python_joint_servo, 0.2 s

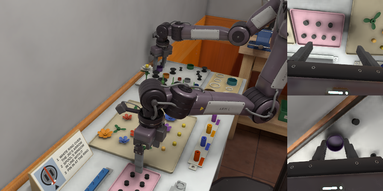R joints 36 2 -2 49 3 -81 30, 643 -243 29, 8 -5 -100, -53 -85 0, 42. L joints 7 1 45 101 -14 -107 -31, 380 482 92, 0 0 -100, 0 -100 0, 110. Torso joints 793. Base. Camera 149 1059 662, 35 -79 -51, -90 -43 5
right.servo_j([0.636, 0.028, -0.038, 0.863, 0.047, -1.412, 0.527])
right.gripper.move(0.042)
left.servo_j([0.121, 0.016, 0.785, 1.763, -0.249, -1.868, -0.544])
left.gripper.move(0.110)
torso.move(0.793)
base.move(0.000, 0.000, 0.000)

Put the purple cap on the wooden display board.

right.servo_j([0.632, 0.028, -0.042, 0.867, 0.049, -1.406, 0.529])
right.gripper.move(0.039)
left.servo_j([0.121, 0.017, 0.784, 1.762, -0.249, -1.868, -0.543])
